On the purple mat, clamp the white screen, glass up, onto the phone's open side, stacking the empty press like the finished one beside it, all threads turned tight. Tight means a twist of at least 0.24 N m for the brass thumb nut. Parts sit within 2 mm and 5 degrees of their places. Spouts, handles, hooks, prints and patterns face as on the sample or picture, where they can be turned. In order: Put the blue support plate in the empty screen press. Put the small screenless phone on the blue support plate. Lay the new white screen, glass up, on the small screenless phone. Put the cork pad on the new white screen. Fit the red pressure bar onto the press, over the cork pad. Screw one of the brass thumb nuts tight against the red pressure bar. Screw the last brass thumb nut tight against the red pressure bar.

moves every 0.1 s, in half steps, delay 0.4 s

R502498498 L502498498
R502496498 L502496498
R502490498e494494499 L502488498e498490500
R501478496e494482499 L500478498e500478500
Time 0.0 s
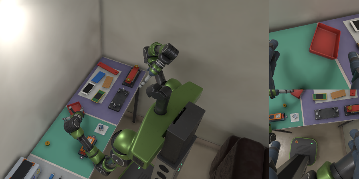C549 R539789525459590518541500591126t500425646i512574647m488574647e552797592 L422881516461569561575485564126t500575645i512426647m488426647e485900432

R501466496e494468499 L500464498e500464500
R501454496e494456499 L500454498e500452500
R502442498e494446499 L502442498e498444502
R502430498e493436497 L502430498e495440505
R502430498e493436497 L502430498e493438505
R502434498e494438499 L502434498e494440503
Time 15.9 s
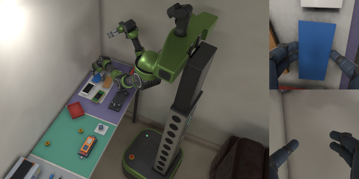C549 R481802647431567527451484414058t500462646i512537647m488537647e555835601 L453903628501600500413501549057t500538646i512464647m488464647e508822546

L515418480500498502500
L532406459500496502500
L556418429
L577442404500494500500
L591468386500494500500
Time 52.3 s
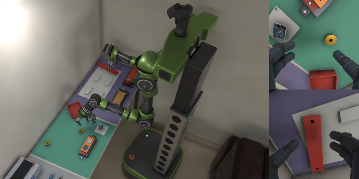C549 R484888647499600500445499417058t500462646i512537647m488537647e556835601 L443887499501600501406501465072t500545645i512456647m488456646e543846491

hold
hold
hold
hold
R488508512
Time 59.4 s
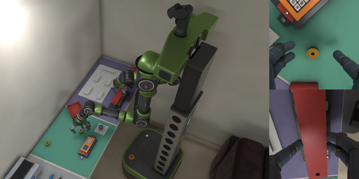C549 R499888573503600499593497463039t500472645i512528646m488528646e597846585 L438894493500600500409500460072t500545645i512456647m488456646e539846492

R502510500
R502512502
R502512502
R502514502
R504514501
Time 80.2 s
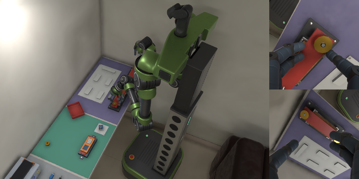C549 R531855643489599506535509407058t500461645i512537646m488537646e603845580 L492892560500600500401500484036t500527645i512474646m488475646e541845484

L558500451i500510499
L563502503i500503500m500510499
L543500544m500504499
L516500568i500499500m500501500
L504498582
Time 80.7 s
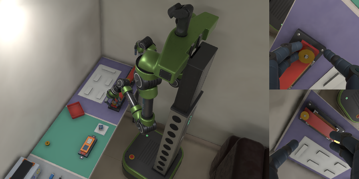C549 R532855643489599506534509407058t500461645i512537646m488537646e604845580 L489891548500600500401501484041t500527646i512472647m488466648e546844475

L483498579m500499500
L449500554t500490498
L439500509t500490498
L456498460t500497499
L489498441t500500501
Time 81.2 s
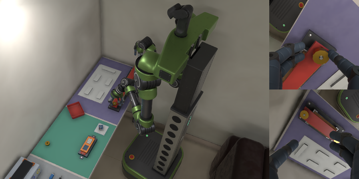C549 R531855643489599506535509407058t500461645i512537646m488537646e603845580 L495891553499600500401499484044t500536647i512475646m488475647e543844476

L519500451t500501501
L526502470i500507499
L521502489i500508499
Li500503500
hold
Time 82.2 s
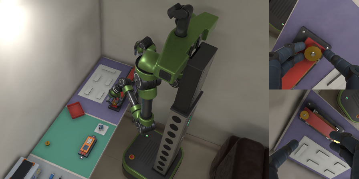C549 R531855643489599506535509407058t500461645i512537646m488537646e603845580 L491892553500600500401500484035t500526646i512475647m488474646e544844477

L538498482
L517498520
L504498558t500498499
L495498579t500496499
L466498570t500491498
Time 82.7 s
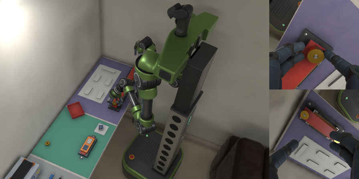C549 R531855643489599506535509407058t500461645i512537646m488537646e603845580 L494892551500600500401500485036t500527646i512474647m488474646e545844474

L439500537t500487497
L443498486t500493499
L469498440t500499500
L493498408t500502501
L505500398
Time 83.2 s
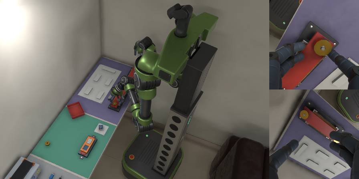C549 R531855643489599506535509407058t500461645i512537646m488537646e603845580 L494892558500600500401500484040t500531646i512474647m488474646e541845481

L516502445i500511498
L525504504i500509498m500508499
L521502535i500503500m500511499
Li500500501m500509498
Lm500507499
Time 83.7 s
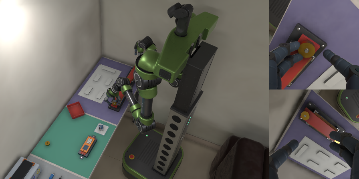C549 R532855644489599505534509407058t500461645i512537646m488537646e604845580 L488891552500600501401500484042t500526645i512468648m488467648e545844477

Li500499500m500502500
Lm500498501
hold
Lt500496500i500505500m500504500
Lt500495500
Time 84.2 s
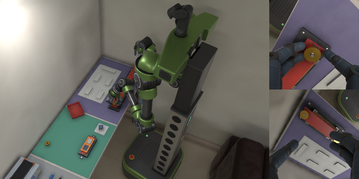C549 R531855643489599506535509407058t500461645i512537646m488537646e603845580 L491892553500600500401500484034t500527645i512475647m488477646e544844477

Lt500495500i500505500m500506500
Lt500495500i500505500m500505500
Lt500499500i500502500m500501500
L502500500t500488496i500509497m500509497
Lt500477489i500517493m500518492
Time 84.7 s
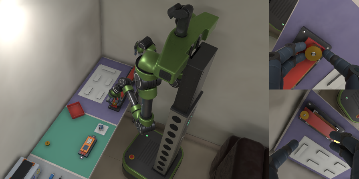C549 R531855643489599506535509407058t500461645i512537646m488537646e603845580 L491892553500600500401500485029t500524645i512478647m488478647e544844477

Lt500471485i500522490m500523490
L502498500500502500500i500521491
L502498500500516500500t500471485i500523490m500524490
L502498500500530502500t500471485i500524490
L502498500500542502500t500470485
L502498500500548502500
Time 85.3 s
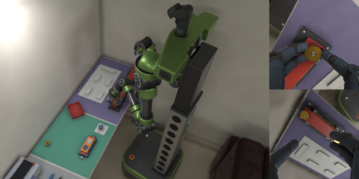C549 R531855643489599506535509407058t500461645i512537646m488537646e603845580 L491892553500600500401500485022t500520644i512481646m488481646e544844477

L502498500500552500500
L502498500500552500500
L502496500500542502500
L502496500500532502500
L502500498500492500500
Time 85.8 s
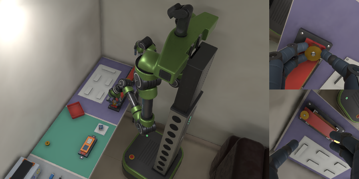C549 R531855643489599506535509407058t500461645i512537646m488537646e603845580 L491892553500600500400500503021t500520644i512481646m488482646e545844475

L502500498t500472486
hold
hold
hold
Lt500482493i500515495m500514495
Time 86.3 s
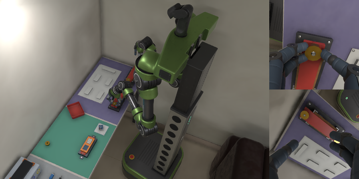C549 R531855643489599506535509407058t500461645i512537646m488537646e603845580 L491892553500600500403500525021t500520644i512481646m488483646e547843472

Lt500497499i500503499m500503499
Lt500501500i500499500m500499500
Lt500502500i500498500m500498500
Lt500503500i500497500m500497500
Lt500506500i500493500m500492500
Lt500510500i500491500m500488500
Lt500507500m500491500
hold
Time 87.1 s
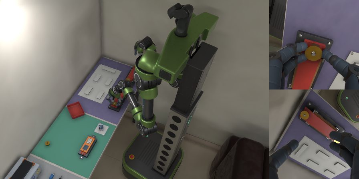C549 R531855643489599506535509407058t500461645i512537646m488537646e603845580 L491892553500600500402501518026t500523645i512479646m488481646e547843473

hold
L500490498t500500501
L497470496
L484454484
L454454460
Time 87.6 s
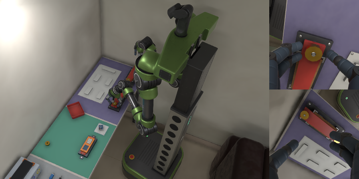C549 R531855643489599506535509407058t500461645i512537646m488537646e603845580 L491892553500600500402501519045t500532645i512470647m488470646e547843473

L424464434500496500500
L403478417500490500500
L392490409500486500500
L389496405500482502500
L387500403500480502500
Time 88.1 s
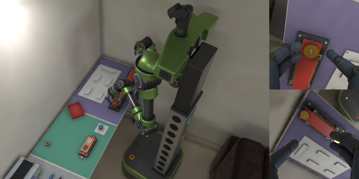C549 R531855643489599506535509407058t500461645i512537646m488537646e603845580 L489887551500600500402501519046t500532646i512469646m488469646e548843473

L387502401500478502500
L387504401498478502500
L385504401498478502500
L385502401498478502500
L385502401498478500500
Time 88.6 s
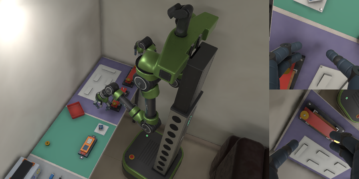C549 R531855643489599506535509407058t500461645i512537646m488537646e603845580 L469884534501600500400501510046t500532646i512469646m488469646e552844480

L385502401498478500500
L387502401500478500500
L387502401500478502500
L387502401500478502500
L387502403498478502500
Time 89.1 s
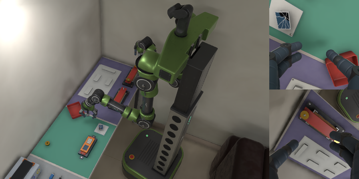C549 R531855643489599506535509407058t500461645i512537646m488537646e603845580 L446885515501600500400501495046t500532646i512469646m488469646e544845490

L387500403498478502500
L387500403498478502500
L387500403498478500500
L387500403500478500500
L387500403500480500500
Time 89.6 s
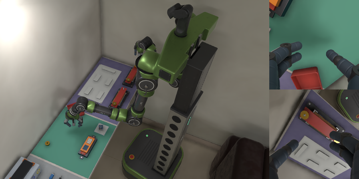C549 R531855643489599506535509407058t500461645i512537646m488537646e604845580 L424886496501600501402501480046t500532646i512469646m488469646e525845493

L394504408500480502500
L403510415498484502500
L421520431498488502500
L449530455
L475534477
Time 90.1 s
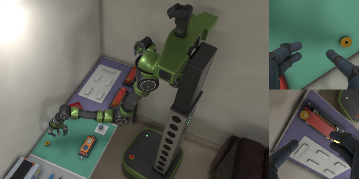C549 R531855643489599506535509407058t500461645i512537646m488537646e604845580 L399887476502600501406502465046t500532646i512469646m488469646e498837488

L493526491
hold
hold
hold
hold
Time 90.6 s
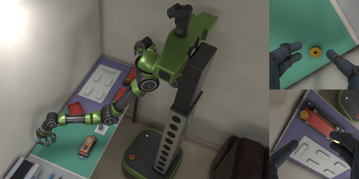C549 R531855643489599506535509407058t500461645i512537646m488537646e604845580 L387892465501600501409502459046t500532646i512469646m488469646e488831484

L502498502
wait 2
L502496502
L503496504
hold
L502496502
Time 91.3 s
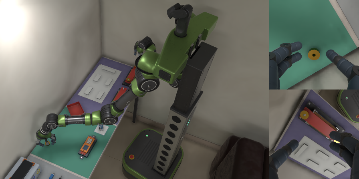C549 R531855643489599506535509407058t500461645i512537646m488537646e604845580 L386893465501600500409501459046t500532646i512469646m488469646e487831484

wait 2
L494508515
L488520528500498500500
L483538535
L485548535
L489550524500500500500
L496542513
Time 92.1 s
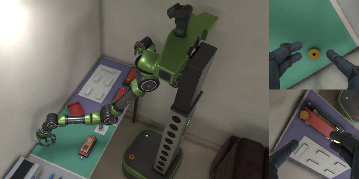C549 R531855643489599506535509407058t500461645i512537646m488537646e604845580 L386893465501600500409501459046t500532646i512469646m488469646e487831485

L501528506
hold
hold
hold
hold
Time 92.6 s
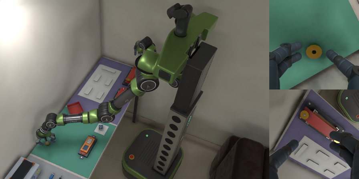C549 R531855643489599506535509407058t500461645i512537646m488537646e604845580 L383902471501600500409501458046t500532646i512469646m488469646e483828486

Lt500495500i500504500m500504500
Lt500488500i500512500m500512500
Lt500487500i500512500
Lt500494500i500506500m500510500
Lt500500499i500505500m500505500
Lt500494498i500503499m500504499
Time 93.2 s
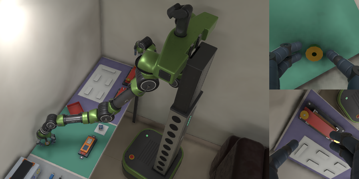C549 R531855643489599506535509407058t500461645i512537646m488537646e604845580 L383904471501600501409501458044t500531646i512470646m488470646e482828486

Lt500486495i500508497m500507497
Lt500481493i500510496m500511496
L502492500t500483494
L502472500t500487496
L504446501t500490497i500508498m500510497
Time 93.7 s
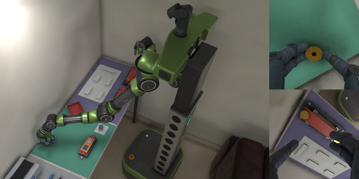C549 R531855643489599506535509407058t500461645i512537646m488537646e604845580 L383904471501600501409501458024t500522646i512481646m488480647e482828486

L509414509
L521394519500502500500
L547400544500506500500t500489496i500509497
L573420568500510500500t500487495i500510496m500512496
L594450591500512500500t500485495i500511496m500513496
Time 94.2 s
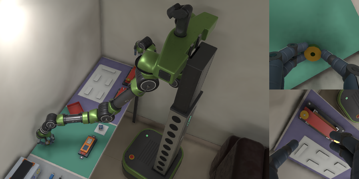C549 R531855643489599506535509407058t500461645i512537646m488537646e604845580 L383900471501600501409501458023t500519645i512481646m488479647e484829487

L604472602500514500500t500485494i500512496m500513495
L608488606500514500500
L608494606500514498500
L608498606500514498500
L608498606500514498500
